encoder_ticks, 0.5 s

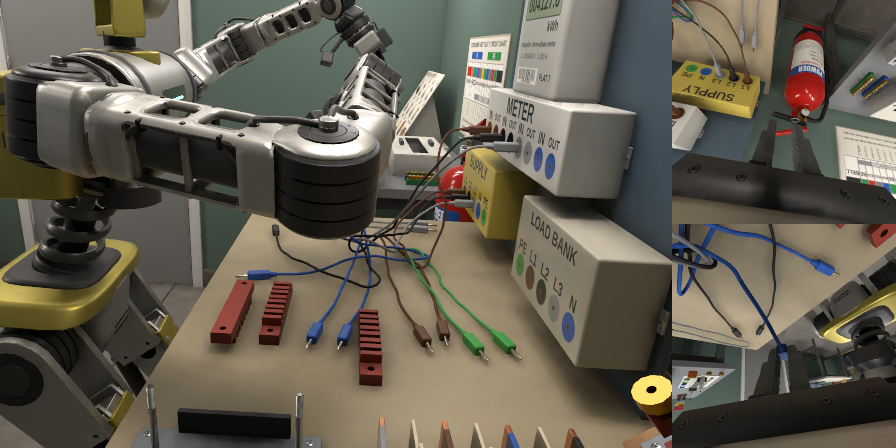R joints 83 28 -76 110 122 -79 -56, 286 22 136, -48 44 -76, -68 -73 0, 12. L joints 137 72 -111 112 89 -75 35, 483 326 266, 64 -5 -77, 8 100 0, 21. Torso joints 355. Base. Camera 306 -764 334, 5 95 -32, 100 -4 4
2997,2367,1188,3297,3432,1148,1416,12,3606,2866,788,3317,3063,1200,2451,21,355,0,0,2048

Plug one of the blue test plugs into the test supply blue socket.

3034,2446,1148,3428,3217,1374,1868,0,3606,2866,788,3318,3063,1200,2451,21,355,0,0,2048
